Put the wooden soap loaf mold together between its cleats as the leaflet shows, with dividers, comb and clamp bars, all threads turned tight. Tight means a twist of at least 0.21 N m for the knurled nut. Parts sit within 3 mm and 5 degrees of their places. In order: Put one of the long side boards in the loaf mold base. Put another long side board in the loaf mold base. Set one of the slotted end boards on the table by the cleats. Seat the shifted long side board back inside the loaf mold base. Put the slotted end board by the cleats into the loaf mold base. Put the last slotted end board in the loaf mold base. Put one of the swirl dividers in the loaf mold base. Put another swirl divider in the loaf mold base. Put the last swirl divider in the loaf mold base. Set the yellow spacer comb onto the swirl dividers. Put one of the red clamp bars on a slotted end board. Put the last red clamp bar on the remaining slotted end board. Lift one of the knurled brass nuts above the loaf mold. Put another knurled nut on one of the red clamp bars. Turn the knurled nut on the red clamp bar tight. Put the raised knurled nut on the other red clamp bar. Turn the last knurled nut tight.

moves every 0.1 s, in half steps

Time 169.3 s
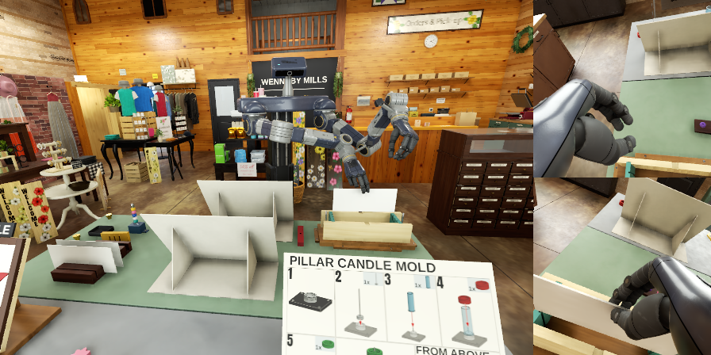C518 R598595494531594484484489402000t515540623i524551625m506551625r490542556l478542551e511533515 L614554474467594489469500595013t515467625i524439625m506439626r490460566l478461560e624560561

Ri495483491
hold
hold
hold
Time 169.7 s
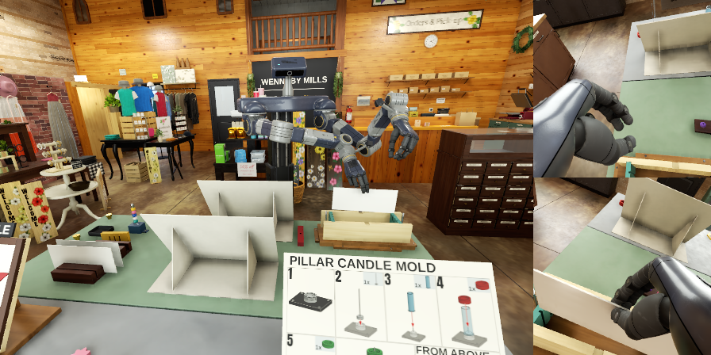C518 R598595494531594484484489402000t515540623i522552625m506551624r490542556l478542551e511533515 L614554474467594490469500595013t515467625i524439625m506439626r490460566l478461560e624560561

R496498501 L496500501
R494498500 L493500501
hold
R496498501
